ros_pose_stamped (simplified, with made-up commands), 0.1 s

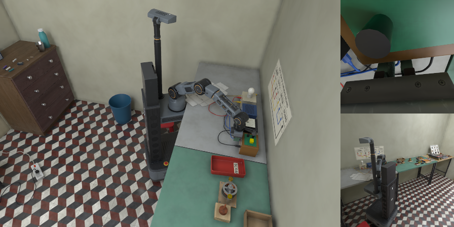R 346 -522 52, 6 -2 -100, -46 -89 -1, 13. Base. Camera -317 -1352 1195, 17 71 -69, 97 -22 1
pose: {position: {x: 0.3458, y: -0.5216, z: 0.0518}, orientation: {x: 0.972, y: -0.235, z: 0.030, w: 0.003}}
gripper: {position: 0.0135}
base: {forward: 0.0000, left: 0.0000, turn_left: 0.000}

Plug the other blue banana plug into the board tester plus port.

pose: {position: {x: 0.3570, y: -0.5270, z: 0.0537}, orientation: {x: 0.972, y: -0.232, z: 0.045, w: 0.008}}
gripper: {position: 0.0000}
base: {forward: 0.0001, left: 0.0000, turn_left: 0.000}
